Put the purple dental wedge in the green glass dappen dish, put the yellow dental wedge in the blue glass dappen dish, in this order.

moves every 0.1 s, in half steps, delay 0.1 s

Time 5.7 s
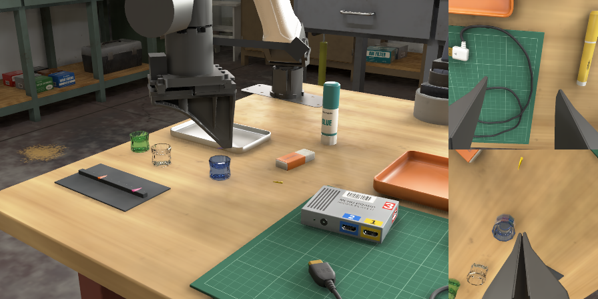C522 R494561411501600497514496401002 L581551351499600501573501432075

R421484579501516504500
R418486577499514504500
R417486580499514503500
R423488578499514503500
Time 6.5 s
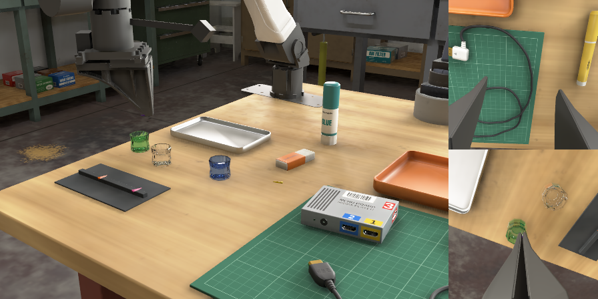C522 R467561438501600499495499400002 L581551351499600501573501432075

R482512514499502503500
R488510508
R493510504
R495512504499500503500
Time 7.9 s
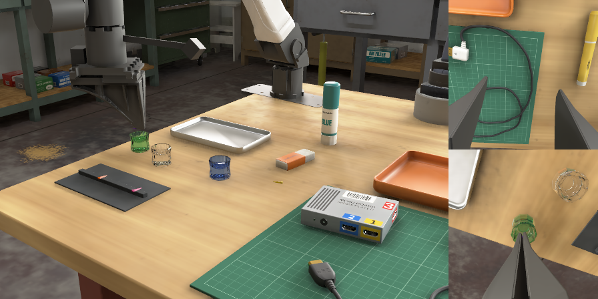C522 R465568439499600498494498400002 L581551351499600501573501432075

R494510502
R495510504
R495510504501500502500
hold
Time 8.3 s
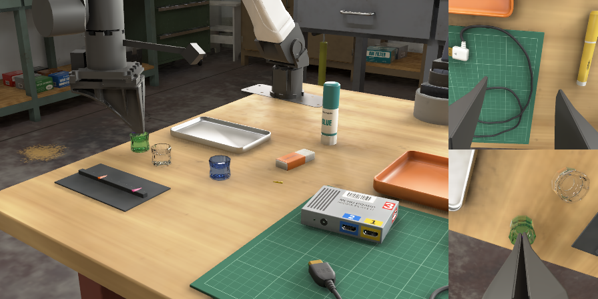C522 R465569439499600498494497400002 L581551351499600501573501432075

hold
hold
R500500500500500500500
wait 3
R498500501500500500510
R500500500500500500506
hold
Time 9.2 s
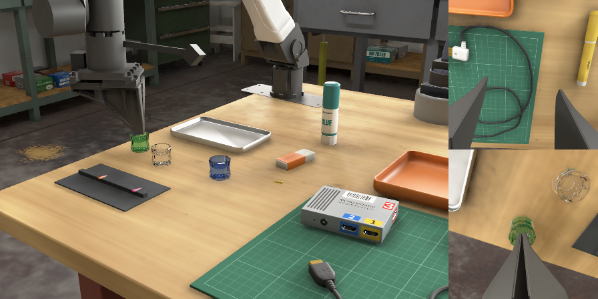C522 R465569439499600497494497400012 L581551351499600501573501432075

hold
hold
hold
R495494497499500503500
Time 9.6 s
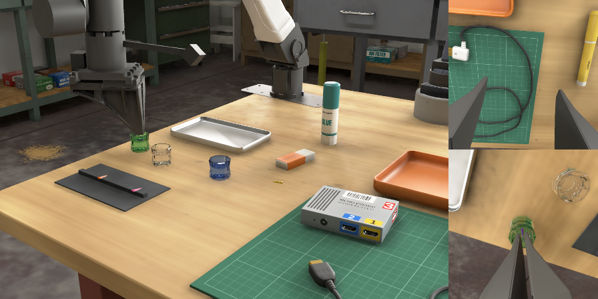C522 R465569439499600497494497400005 L581551351499600501573501432075

R490486495499500504500
R492476494
R494466496501500502500
R506460494502502499500
R522458489501504497500
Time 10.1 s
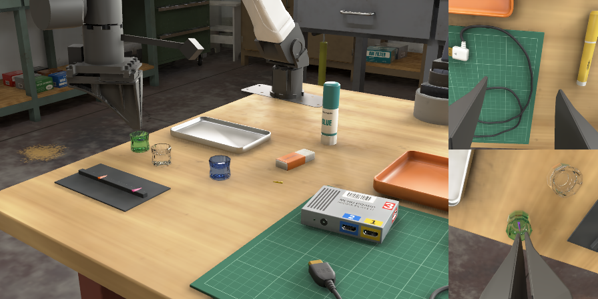C522 R464565438498600497494497400005 L581551351499600501573501432075

R547468476501508497500
R569474460501512497500
R586480448500514500500
R592492447500516500500
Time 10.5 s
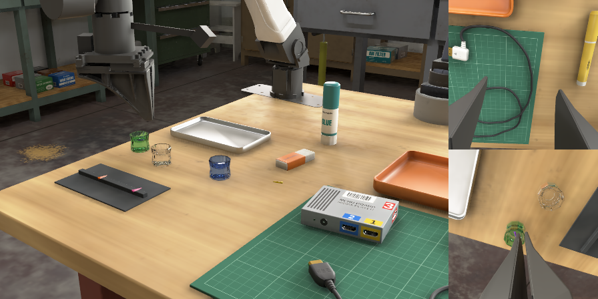C522 R474561432500600498488499401005 L581551351499600501573501432075

R595502450502518499500
R594508446500518500508
R594508446498516501500
R593508444498516501500
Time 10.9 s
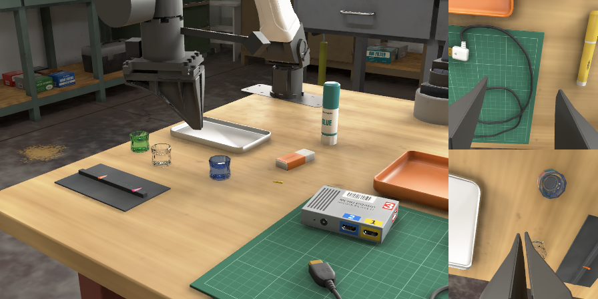C522 R493563422502600500477501403013 L581551351499600501574501432075

R585508445498516501500
R575512448498514501500
R563520454500512500500
R554528459500510500500
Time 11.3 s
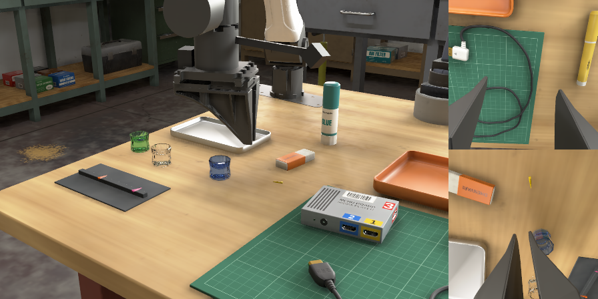C522 R509564413502600500467500405013 L581551351499600501573501432075

R540534468500508500500
R524532475
R514532485
R508530493
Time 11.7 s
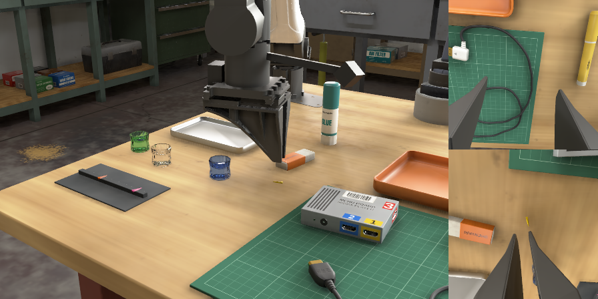C522 R516569408502600499463500407013 L581551351499600501573501432075

R506530498
R504528501
hold
R504518501
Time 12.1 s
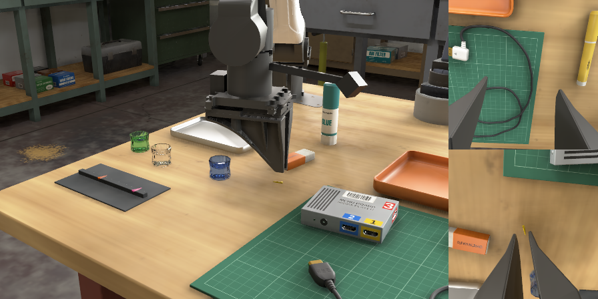C522 R516571407502600499463499407013 L581551351499600501573501432075

hold
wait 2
R503522497500500500500
R503526497497500499500
R503530497497500499500
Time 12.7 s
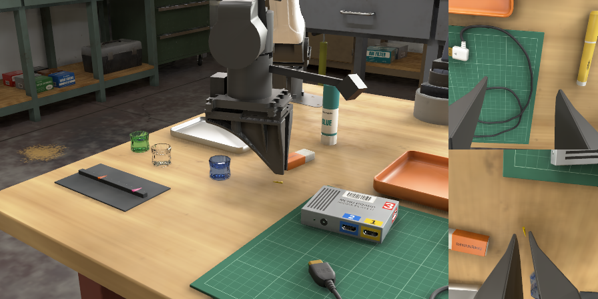C522 R516572407502600498463498407013 L581551351499600501573501432075

R506528498497500499500
R504522499
R503520501
R504518501
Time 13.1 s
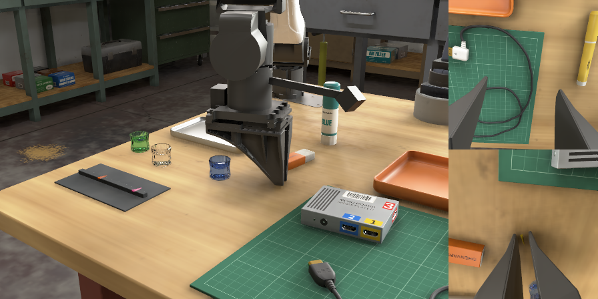C522 R516575407501600496463497407013 L581551351499600501573501432075

hold
hold
R504518501
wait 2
R503518501499500498497
hold
R506518498500500500497
hold
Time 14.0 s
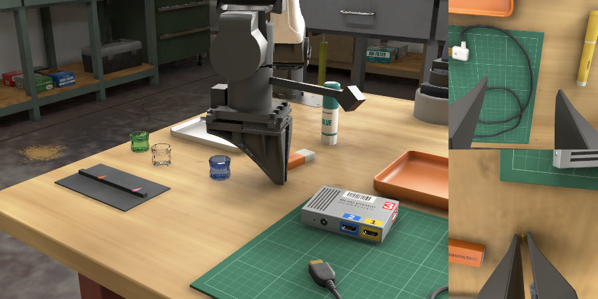C522 R516575407502600497463498407006 L581551351499600501573501432075

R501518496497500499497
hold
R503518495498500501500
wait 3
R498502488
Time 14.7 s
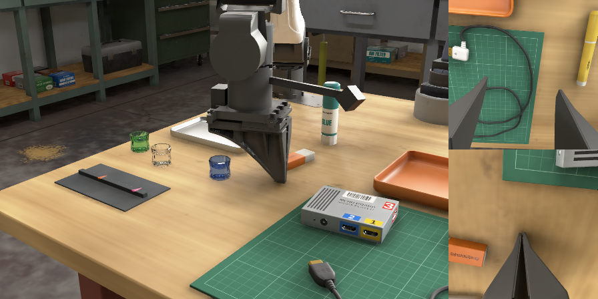C522 R516575407502600497463498407002 L581551351499600501573501432075

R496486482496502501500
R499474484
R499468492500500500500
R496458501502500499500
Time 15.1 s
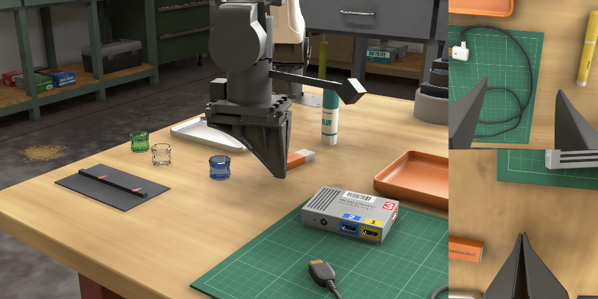C522 R516571406502600496463497407002 L581551351499600501574501432075

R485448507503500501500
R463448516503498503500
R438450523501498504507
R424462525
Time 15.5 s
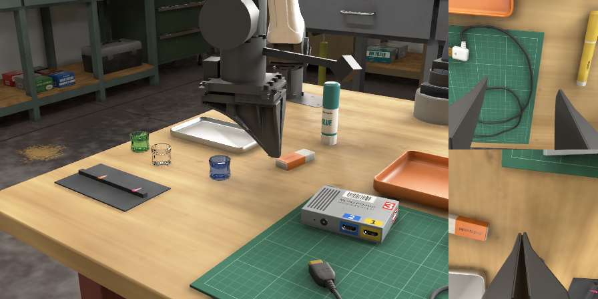C522 R510564409501600499464500407002 L581551351499600501573501432075

R423478523499500503500
R437490519
R454502513
R471512507501500504500
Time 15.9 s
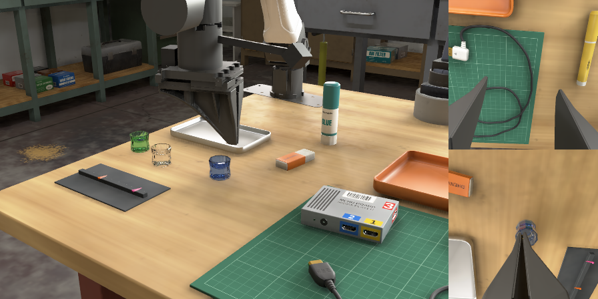C522 R498563412501600499463499407002 L581551351499600501573501432075

R482518504
R489524504503500501500
R494526506
R494524506
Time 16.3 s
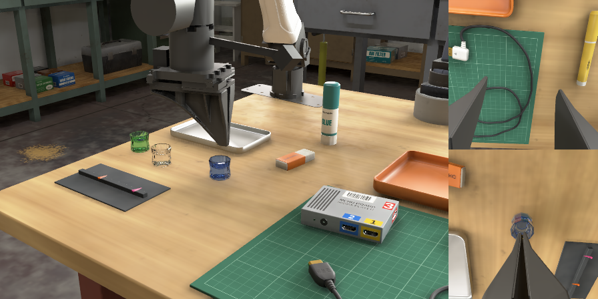C522 R497564412500600498463498407002 L581551351499600501574501432075

R494522506
hold
hold
hold
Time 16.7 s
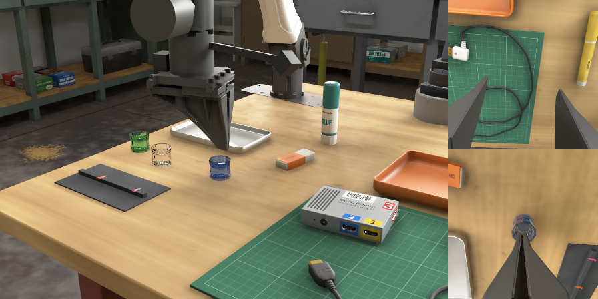C522 R497565412500600498463499407002 L581551351499600501573501432075

R493518504503498501500
R493522504
R493524504501500504500
R491526505501500504500
R492522502
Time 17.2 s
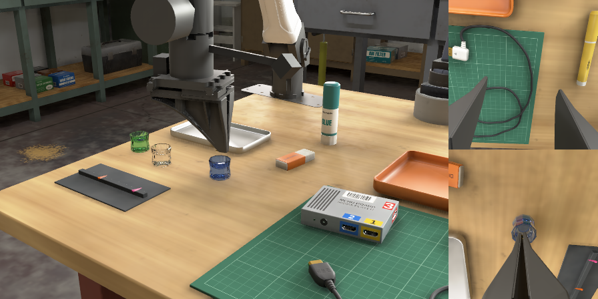C522 R496567413499600499464498407002 L581551351499600501573501432075

R494514500
R494514500
hold
hold
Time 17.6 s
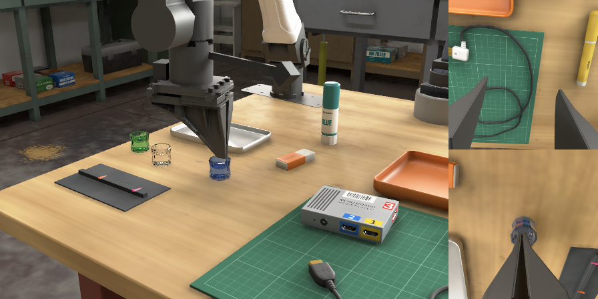C522 R496568413499600498464498407002 L581551351499600501573501432075

hold
hold
R495514504503500501510
R495514504503500501506
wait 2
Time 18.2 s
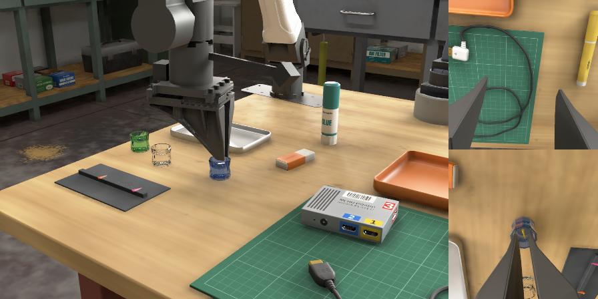C522 R496568413499600498464498407006 L581551351499600501573501432075

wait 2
R492500496499500503500
R491486492
R492474494
R492464496499500503514
R497454503
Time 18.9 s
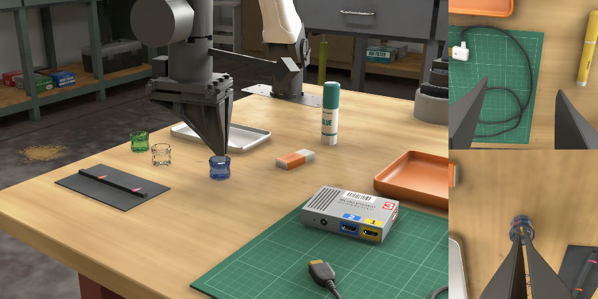C522 R496565412499600498464497407007 L581551351499600501573501432075

R500438506498500501535
R498420507
R499410504494500500533
R499418503
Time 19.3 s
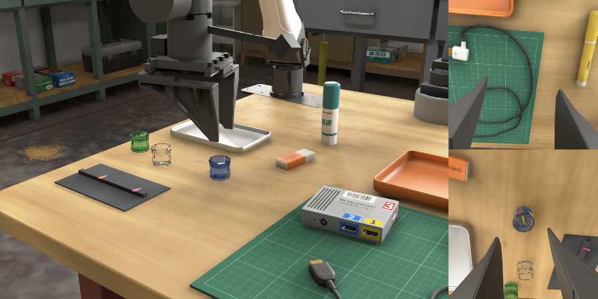C522 R496556413500600499464499407063 L581551351499600501573501432075

R499434504
R501452502
R501466502
hold
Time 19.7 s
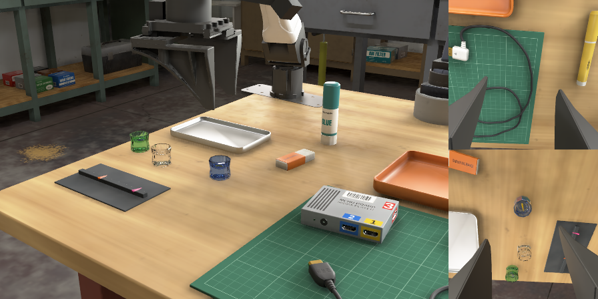C522 R496548413499600497463497407075 L581551351499600501573501432075

hold
hold
hold
hold
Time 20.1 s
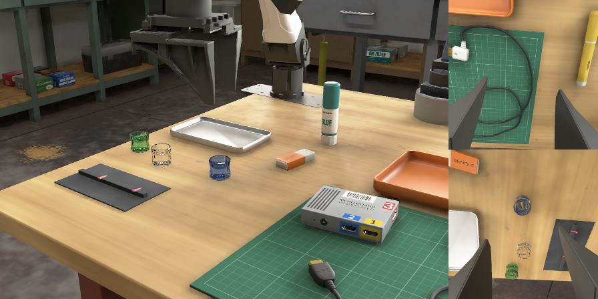C522 R496547413499600497463497407075 L581551351499600501573501432075

hold
hold
hold
hold
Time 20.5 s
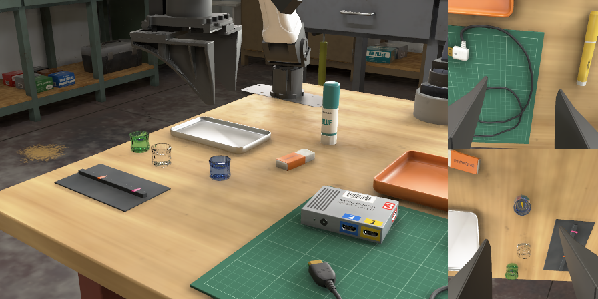C522 R496547413499600497463497407075 L581551351499600501573501432075

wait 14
R501486502
done
